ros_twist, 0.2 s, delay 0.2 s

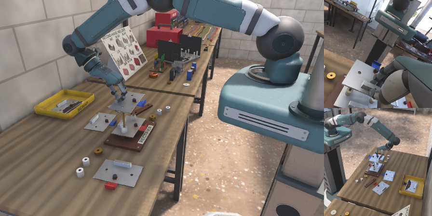R 538 139 169, -8 -24 -97, -99 -7 9, 7, tips 15 35 124, 24 55 126, 6 59 125. Base. Camera -23 687 552, 48 -73 -49, -83 -56 2

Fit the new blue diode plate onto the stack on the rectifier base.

twist: {linear: {x: 0.001, y: 0.001, z: -0.030}, angular: {x: 0.00, y: 0.00, z: 0.00}}
gripper: {position: 0.000}
thumb: {thumb_x: 0.000, thumb_y: 0.000, thumb_z: 0.000}
index: {index_x: 0.000, index_y: 0.000, index_z: 0.000}
middle: {middle_x: 0.000, middle_y: 0.000, middle_z: 0.000}
cmd_vel: {linear: {x: 0.000, y: 0.000}, angular: {z: 0.00}}
